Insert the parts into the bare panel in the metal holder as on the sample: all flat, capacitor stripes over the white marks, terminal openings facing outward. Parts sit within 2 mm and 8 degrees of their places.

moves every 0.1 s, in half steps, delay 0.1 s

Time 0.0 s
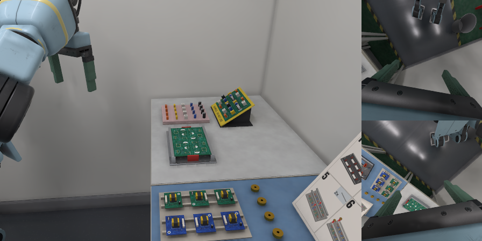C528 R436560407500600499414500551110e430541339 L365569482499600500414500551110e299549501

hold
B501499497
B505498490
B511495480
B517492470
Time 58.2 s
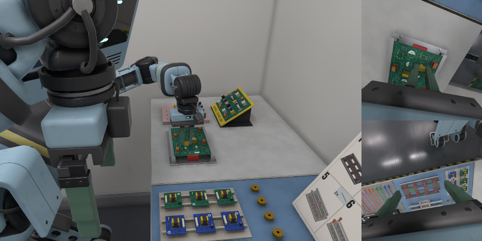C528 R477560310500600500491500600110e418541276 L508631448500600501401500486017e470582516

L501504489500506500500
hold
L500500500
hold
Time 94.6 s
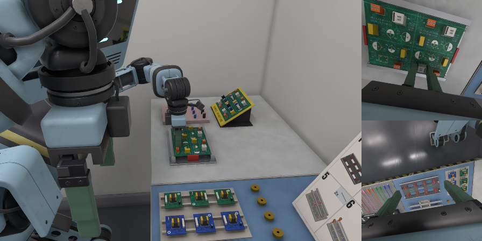C528 R477560311500600500491500600110e418541276 L500636456500600500508500400025e463585524

L500482500
L500470500
L500466500
L501470508
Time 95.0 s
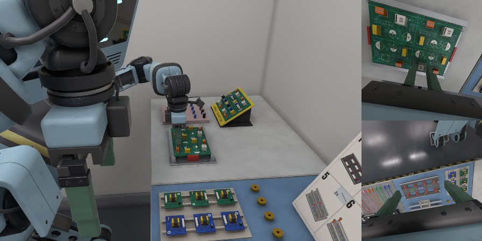C528 R477560311500600500491500600110e418541276 L500633456500600500508500400025e463584524

L501478521
L502488548500500500505
L505496581e450500540
L507500606
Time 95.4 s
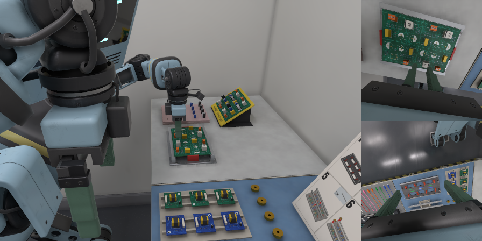C528 R477560310500600500491500600110e418541276 L500627461500600500508500400030e460582527

L507500618
L507500625
L510500626
L510500626
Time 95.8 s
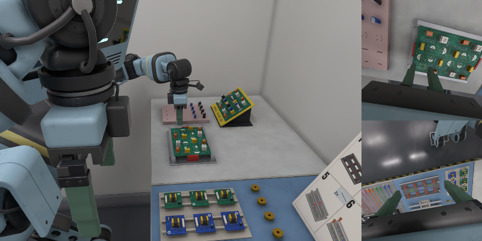C528 R477560311500600500491500600110e418541276 L501627483500600500508500400030e445585538

L508500626e448510527
L508502626e454506520
L508506626e464506517
L509514624e472508510
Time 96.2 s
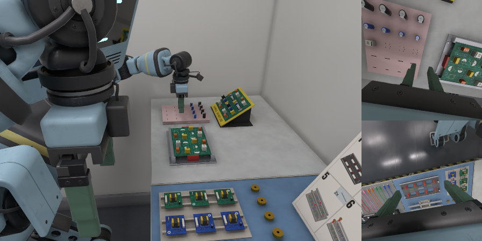C528 R477560311500600500491500600110e418541276 L503627513500600499508499400030e433588543

L510522621e479508507
L508526609
L507526587
L506522561
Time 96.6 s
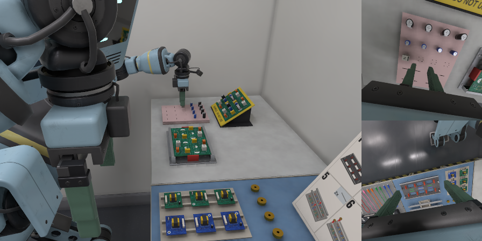C528 R477560311500600500491500600110e418541276 L505631539499600499508499400030e429589545

L504514537
L501506516
L502502506
hold
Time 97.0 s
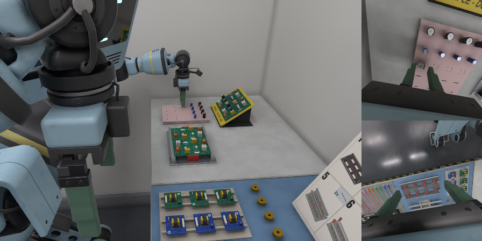C528 R477560311500600500491500600110e418541276 L505635548500600500508500400030e429590545

hold
hold
L499508498
L499516498
L500518500
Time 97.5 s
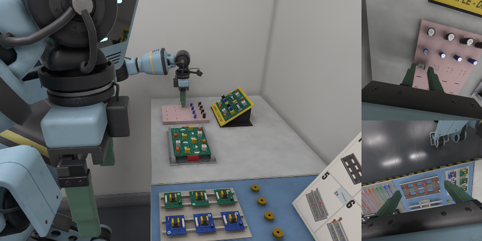C528 R477560311500600500491500600110e418541276 L505635548500600500508500400030e429591545

L502514499500498500495
L500508500
hold
L500500500
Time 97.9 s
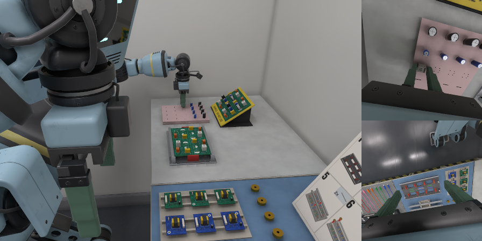C528 R477560311500600500491500600110e418541276 L506638548500600500508500400025e429591545

L502500499500502500485
hold
L500500500500500500500
hold
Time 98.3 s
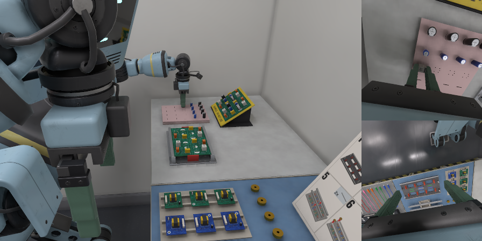C528 R477560311500600500491500600110e418541276 L506638548500600500508500400018e429591545

L500498500
L500488500
L499476498
L497466484
L495464466
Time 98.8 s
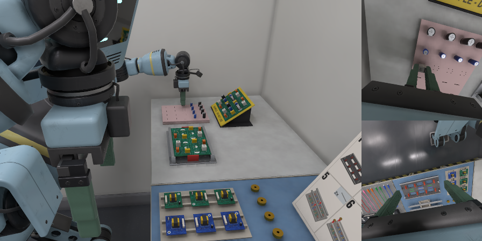C528 R477560311500600500491500600110e418541276 L505635548500600500508500400018e429591545

L492470433
L489480402
Re500502500 L487490382e504490499
L483498372
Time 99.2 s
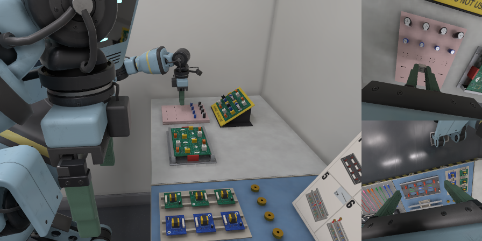C528 R477560311500600500491500600110e418541276 L504629532500600501508501400018e429590545

L484500368
L483502366
L484504368
L486506374e552488480
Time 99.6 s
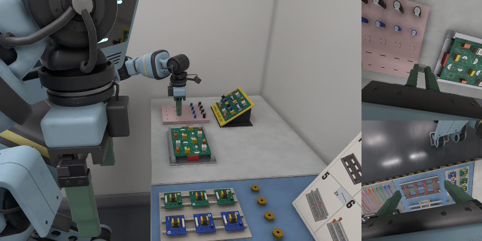C528 R477560311500600500491500600110e418541276 L500629504500600501508501400018e434588543

L489512394e547488477
L492516420
L493516449
L497510472
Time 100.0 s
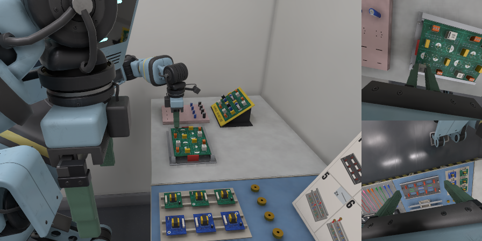C528 R477560310500600500491500600110e418541276 L498632483500600500508500400018e444586538

L498504488
hold
L500500500
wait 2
L500504500
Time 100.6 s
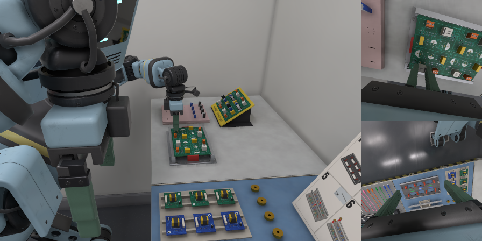C528 R477560311500600500491500600110e418541276 L497633481500600500508500400018e446587537

L500508500
L498510501
L500508500
L503504501
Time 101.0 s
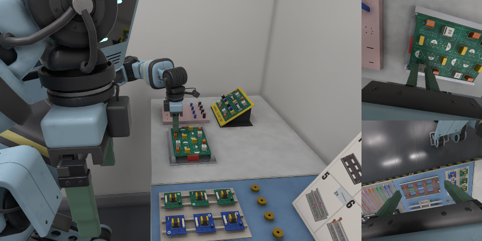C528 R477560311500600500491500600110e418541276 L497634481500600500508500400018e445587538

L505502502
hold
L501500502
L498500501
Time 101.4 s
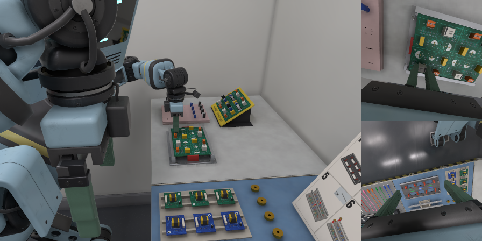C528 R477560311500600500491500600110e418541276 L498634481500600500508500400018e446587537

L497500499
L497504499
L500508500
hold
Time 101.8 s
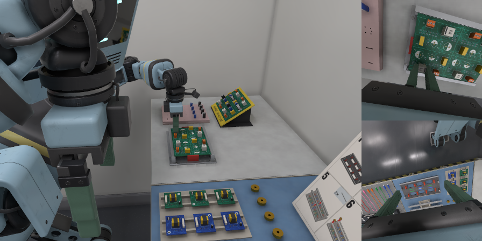C528 R477560311500600500491500600110e418541276 L497635481500600500508500400018e445588538

hold
L500500500500500500514
L500500500500500500507
hold
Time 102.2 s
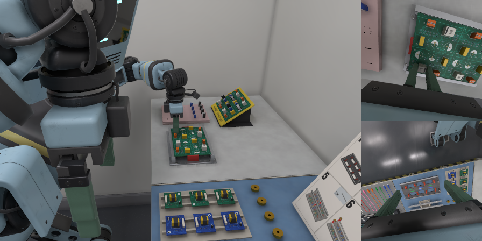C528 R477560311500600500491500600110e418541276 L497635481500600500508500400029e445588538

hold
L500498500
L500488500
L500476500500502500500
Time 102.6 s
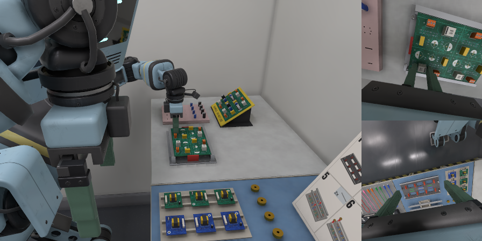C528 R477560311500600500491500600110e418541276 L497635481500600500508500400025e445588538

L503472503500510500500
L505474509500522500503
L510480518500542500500
L515488526500562500495e495494504
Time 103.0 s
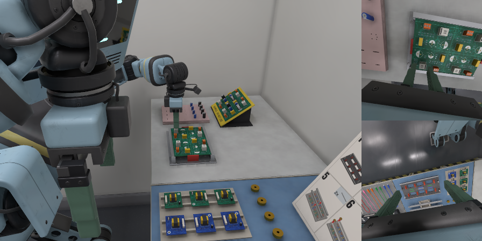C528 R477560311500600500491500600110e418541276 L498630482500600500500500400028e445586537

L517494532502576499500
L521498535502584499500
L521500535502586499500
L521500535500586500500
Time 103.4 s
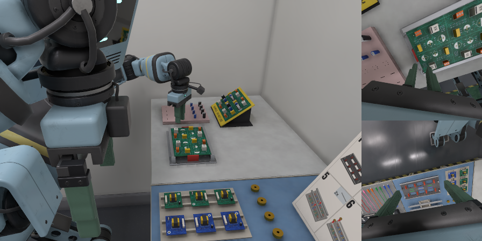C528 R477560311500600500491500600110e418541276 L502628488500600500449500414023e444586538

L521500535500586500500e495498504
L521502535502588499500
L521500535502588499500
L521500535502586499500
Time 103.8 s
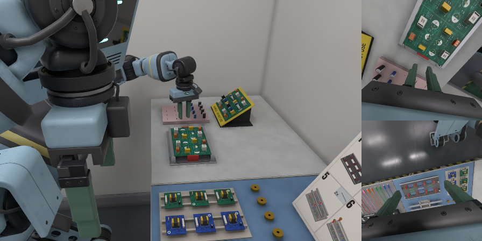C528 R477560311500600500491500600110e418541276 L507628497500600500405500470023e443587539

L521500535500586500500
L521500535500586500500
L521500535502586499500
L521500535502588499500e500496500
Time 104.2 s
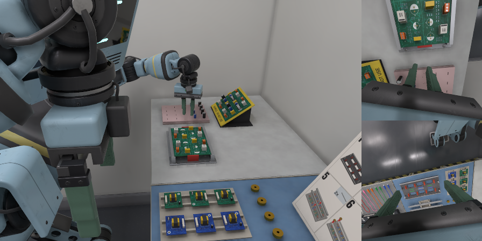C528 R477560311500600500491500600110e418541276 L511628504500600500405500532023e444589539

L521500535502588499500
L521502535502586499500
L520508533500584500500
L520514533500582500500
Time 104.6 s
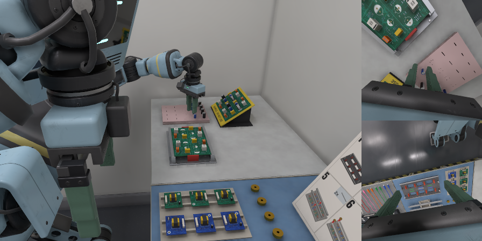C528 R477560311500600500491500600110e418541276 L516629512500600500444500583023e444588538

L516520528502568499500
L512520521502552499500
L508516512500534500500
L505510507500518500500
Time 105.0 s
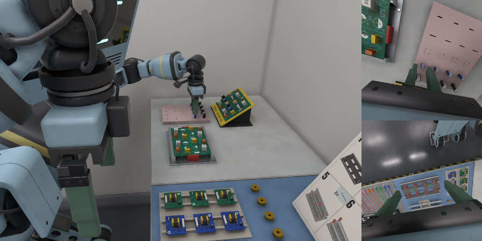C528 R477560311500600500491500600110e418541276 L519633518500600500486500599023e445590538

L501504504499508498500
hold
hold
hold
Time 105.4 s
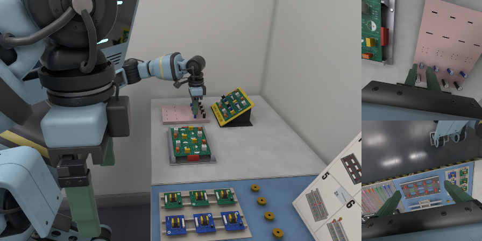C528 R477560311500600500491500600110e418541276 L519634518500600499492501600023e445591538

L501510497
L501520497e500498500
L500522500
L500514500502500499495
L500510500
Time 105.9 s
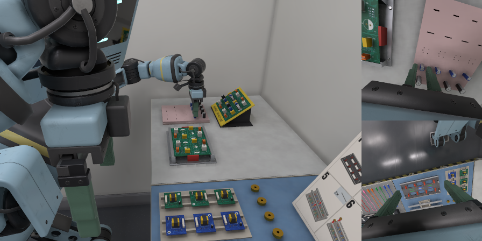C528 R477560311500600500491500600110e418541276 L519637518500600499492501600023e445591538

hold
hold
L500500500500500500488
hold
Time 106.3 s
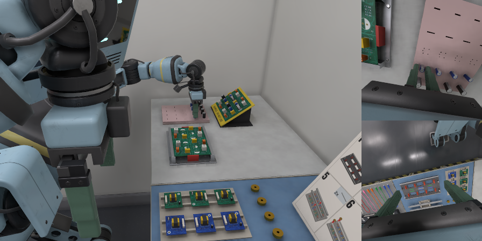C528 R477560311500600500491500600110e418541276 L519638518500600500492500600018e445591538

hold
hold
L500498500
L500488500
L499474498500498500500
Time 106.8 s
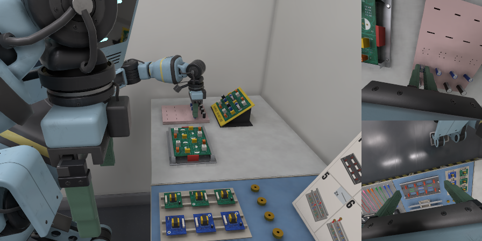C528 R477560311500600500491500600110e418541276 L519638518500600500492500600011e445591538

L498460494500490500500
L499454484498478501500
L498454469498458501500
L498460456500438500500
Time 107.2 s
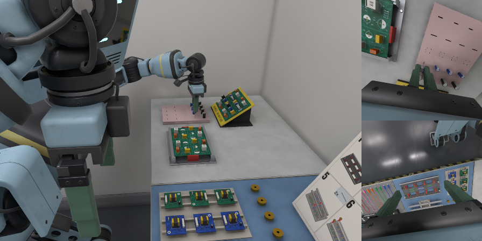C528 R477560311500600500491500600110e418541276 L519629515500600500480500598011e446589538

L498472446500424500500
L496484440498416501500
L496494440498414501500e519486487
L498498439498414501500
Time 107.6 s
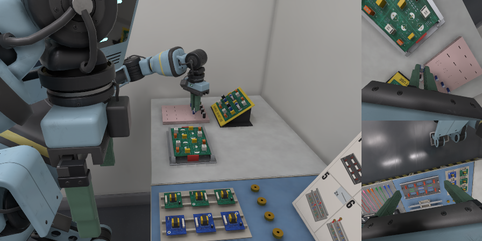C528 R477560311500600500491500600110e418541276 L518624504500600500430500571011e449587535

L498500439498414501500
L496502438498412501500
L496500438498412501500
L496500440498414501500e523488481
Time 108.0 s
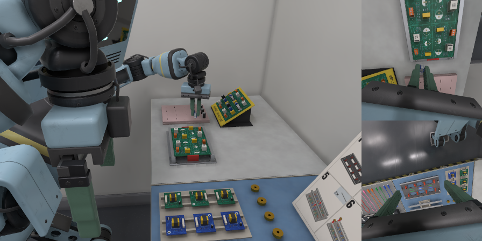C528 R477560311499600500491500600110e418541276 L518624490500600500401500515011e454585532

L496500440500414500500
L498500439500412500500
L498500439498414501500
L496500440497414499500
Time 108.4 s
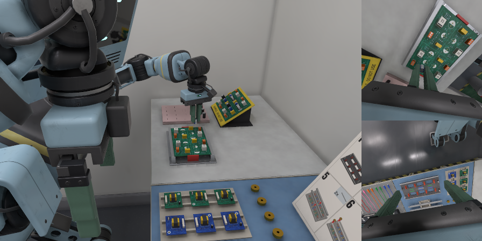C528 R477560311500600500491500600110e418541276 L517624477500600500412500452011e459583527

Re501500502 L496504440499414498500e523488475
L498510439500414500500e524490473
L498522439498414501500e526496472
L497530444498418501500e525500474
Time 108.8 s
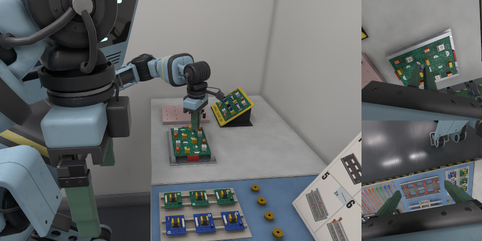C528 R477560311499600500491500600110e418541276 L516625466500600500450500413011e464581522

L497530454498432501500
L498526465500448500500
L498518477500466500500
L500510487500482500500
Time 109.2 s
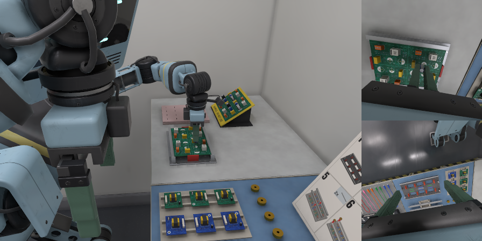C528 R477560311500600500491500600110e418541276 L516631455500600500502500400011e469582517

L500504494500492500500
hold
hold
hold
L500504500
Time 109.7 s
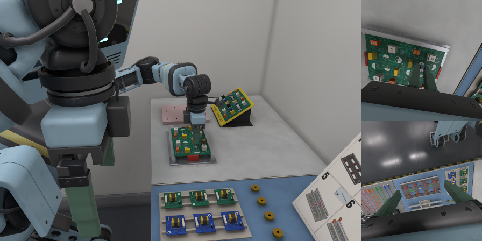C528 R477560311500600500491500600110e418541276 L516632454500600500508500400011e470582516

L500510500
L500510500
L500506500
L501504502
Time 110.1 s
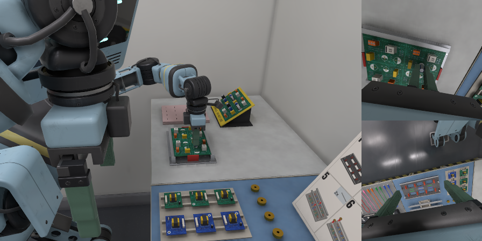C528 R477560311500600500491500600110e418541276 L516634454500600500508500400011e470583516

L499504504
L498502505
hold
L499500498
L501500496
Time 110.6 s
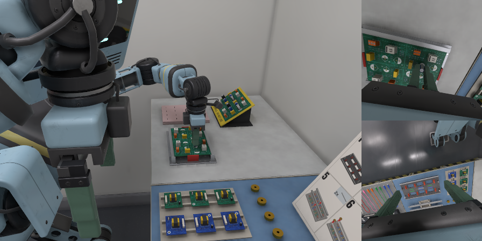C528 R477560310500600500491500600110e418541276 L516634454500600500508500400011e470583516

L499504498
L500508500
hold
hold
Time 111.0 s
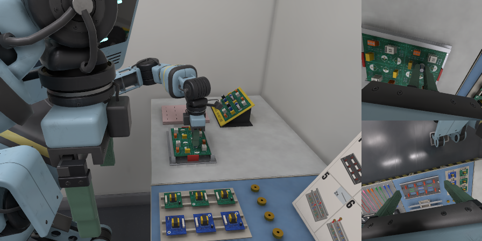C528 R477560311500600500491500600110e418541276 L516635454500600501508501400011e470584516

hold
L500502500500500500515
L500502500500500500507
hold
